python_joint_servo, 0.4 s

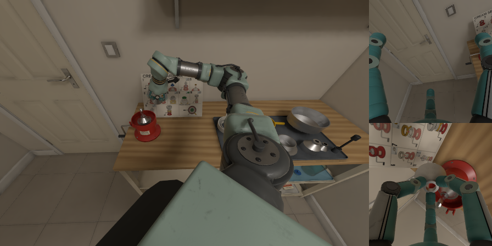R joints 82 67 -72 109 -150 107 59, 545 -428 243, 46 -20 -86, -49 75 -44, 20, tips 0 -16 146, 16 9 146, -16 10 146. L joints 64 60 -14 144 -133 79 -68, 440 185 518, 80 -60 -9, -60 -80 3, 142, tips 0 82 147, 71 -41 147, -71 -41 147. Torso joints 382. Base. Head -52 45. Camera 75 -65 619, 43 -56 -71, -79 -62 0
right.servo_j([1.435, 1.167, -1.250, 1.909, -2.625, 1.860, 1.030])
right.gripper.move(0.020)
right.move_thumb(0.000, -0.016, 0.146)
right.move_index(0.016, 0.009, 0.146)
right.move_middle(-0.016, 0.010, 0.146)
left.servo_j([1.119, 1.038, -0.251, 2.506, -2.320, 1.372, -1.191])
left.gripper.move(0.142)
left.move_thumb(0.000, 0.082, 0.147)
left.move_index(0.071, -0.041, 0.147)
left.move_middle(-0.071, -0.041, 0.147)
torso.move(0.382)
base.move(0.000, 0.000, 0.000)
head.move(-0.906, 0.787)

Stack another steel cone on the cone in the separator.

right.servo_j([1.599, 0.882, -1.350, 1.472, -2.411, 2.080, 0.651])
right.gripper.move(0.005)
right.move_thumb(0.000, -0.006, 0.141)
right.move_index(0.000, 0.000, 0.137)
right.move_middle(0.001, 0.002, 0.137)
head.move(-0.905, 0.787)
